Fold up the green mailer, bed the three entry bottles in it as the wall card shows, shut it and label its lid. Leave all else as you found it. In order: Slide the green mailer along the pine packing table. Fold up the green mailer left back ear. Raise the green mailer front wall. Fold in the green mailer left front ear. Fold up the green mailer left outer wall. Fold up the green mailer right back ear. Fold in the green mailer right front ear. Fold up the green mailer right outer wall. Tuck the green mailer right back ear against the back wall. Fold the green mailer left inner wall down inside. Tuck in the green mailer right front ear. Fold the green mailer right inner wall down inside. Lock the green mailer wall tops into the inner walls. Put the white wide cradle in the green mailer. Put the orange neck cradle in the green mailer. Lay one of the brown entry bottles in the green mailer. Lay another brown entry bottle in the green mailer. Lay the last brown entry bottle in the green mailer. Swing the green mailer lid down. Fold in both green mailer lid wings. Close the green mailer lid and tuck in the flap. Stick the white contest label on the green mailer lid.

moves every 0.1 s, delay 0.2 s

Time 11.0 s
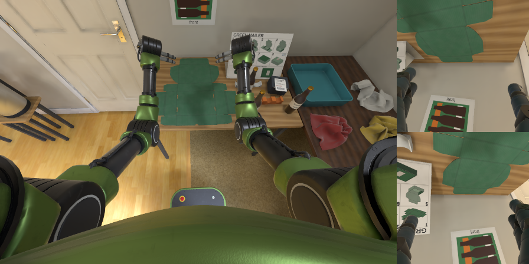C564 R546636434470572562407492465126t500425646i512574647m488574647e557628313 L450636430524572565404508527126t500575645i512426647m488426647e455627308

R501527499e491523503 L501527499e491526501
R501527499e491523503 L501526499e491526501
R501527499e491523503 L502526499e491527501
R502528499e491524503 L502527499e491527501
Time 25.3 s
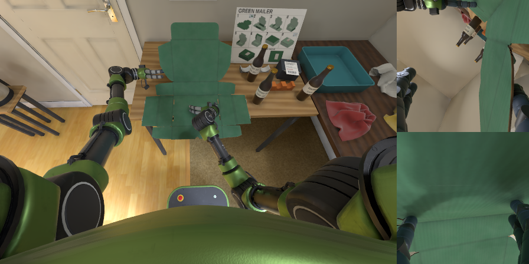C564 R510670376474562574404494471126t500424645i512574646m488574647e555654258 L457639408599489499508558581126t500576645i512426647m488426647e429618313

L505507509493490501500
L505508509492490501500
L501507509492486501500
Rt500505502i500497502 L494507508492479500500
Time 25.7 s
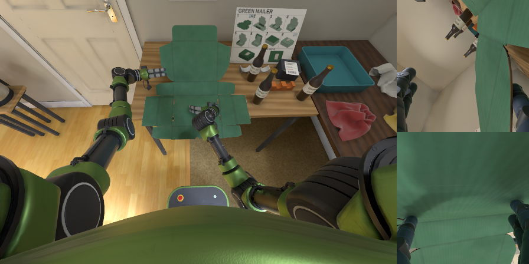C564 R510670376474562574404494471126t500424645i512575646m488574647e555654258 L459642412599490511498565576126t500575645i512426647m488426647e431622310

L483506505493472500500
L473504502496467499500
R501508498 L470501500498470499500
R501499498 L479500499500479499500
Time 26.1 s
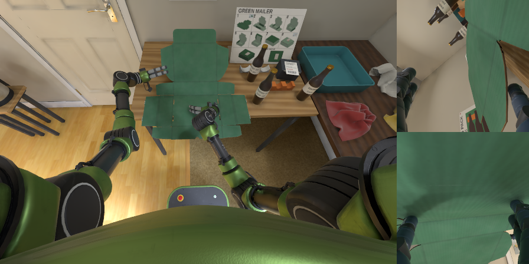C564 R510670376474562574404494471126t500425645i512575647m488574647e555654258 L454644415592493539477571567126t500575645i512426647m488426647e435634299

R501489499
R501479499 L498500499
R501474499t500500501i500499500
R502481498t500497499i500501499
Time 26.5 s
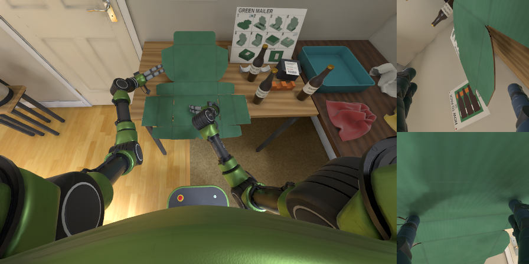C564 R510666375474564572405494471126t500429647i512572648m488574647e554654258 L448644415583492555466571561126t500575645i512426647m488426647e436639291

Ri500502499
Rt500498499i500502499
hold
hold
